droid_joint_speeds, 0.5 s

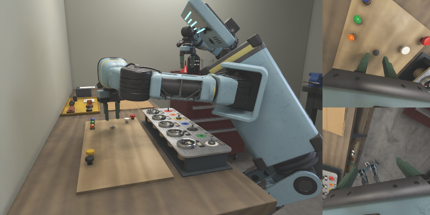R joints 156 58 -86 102 -65 116 -117, 448 -324 1077, 0 0 -100, -22 -98 0, 110. L joints 131 44 -91 87 95 -94 11, 585 275 881, 0 0 -100, -53 -85 0, 38. Torso joints 298. Base. Camera -21 1031 1152, 42 -88 -24, -90 -43 0

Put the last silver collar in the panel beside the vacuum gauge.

[0.00, 0.00, 0.00, 0.00, 0.00, 0.00, 0.00, 0.00, -0.02, 0.00, 0.00, 0.00, -0.02, 0.02, 0.00, 0.65, 0.000, 0.000, 0.000, 0.000]
